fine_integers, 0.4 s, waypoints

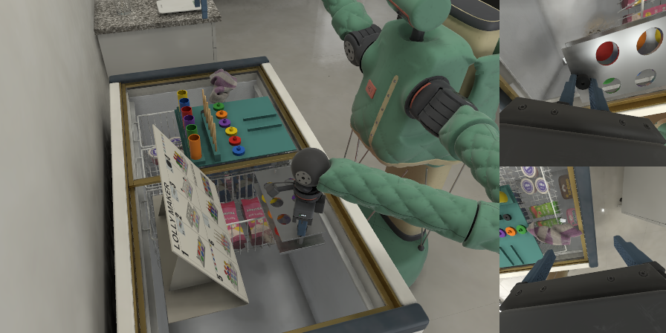R 632 -554 273, 0 0 -100, 0 -100 0, 110. L 613 408 65, 0 0 -100, -54 -84 0, 25. Base. Camera 967 1026 906, -24 -70 -67, -95 32 0
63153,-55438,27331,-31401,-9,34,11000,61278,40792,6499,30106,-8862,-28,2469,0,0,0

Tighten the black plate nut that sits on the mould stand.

63158,-55510,27292,-31406,-8,16,11000,61339,40806,6554,30121,-8779,-27,3967,-4,-58,0
